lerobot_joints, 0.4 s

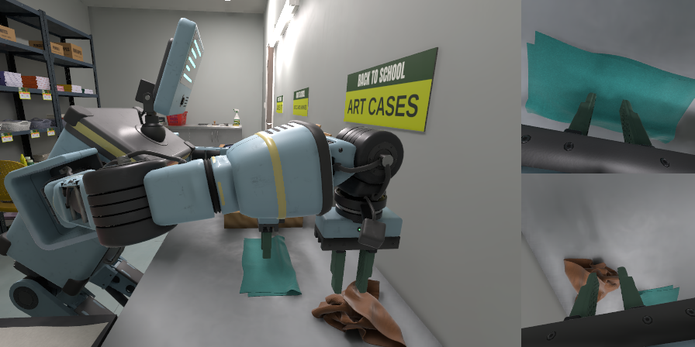R joints 144 46 -99 61 102 -99 -81, 627 -414 133, 0 5 -100, -100 -10 -1, 29. L joints 128 -13 -85 66 90 -93 85, 494 -150 41, 0 -2 -100, -11 99 -2, 36. Torso joints 272. Base. Camera 495 -791 398, -3 97 -23, 100 3 2
{"right_j1.pos": 143.7, "right_j2.pos": 46.1, "right_j3.pos": -98.8, "right_j4.pos": 61.0, "right_j5.pos": 101.5, "right_j6.pos": -99.3, "right_j7.pos": -80.6, "right_grip.pos": 26, "left_j1.pos": 127.6, "left_j2.pos": -12.9, "left_j3.pos": -85.3, "left_j4.pos": 65.5, "left_j5.pos": 90.4, "left_j6.pos": -93.5, "left_j7.pos": 84.8, "left_grip.pos": 32, "t1.pos": 272.2, "forward.pos": 0.0, "left.pos": 0.0, "turn_left.pos": 0.0}

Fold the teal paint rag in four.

{"right_j1.pos": 143.7, "right_j2.pos": 46.1, "right_j3.pos": -98.8, "right_j4.pos": 61.0, "right_j5.pos": 101.5, "right_j6.pos": -99.3, "right_j7.pos": -80.6, "right_grip.pos": 26, "left_j1.pos": 127.1, "left_j2.pos": -12.9, "left_j3.pos": -85.6, "left_j4.pos": 65.7, "left_j5.pos": 90.1, "left_j6.pos": -93.1, "left_j7.pos": 84.8, "left_grip.pos": 26, "t1.pos": 272.2, "forward.pos": -0.1, "left.pos": -0.1, "turn_left.pos": 0.0}
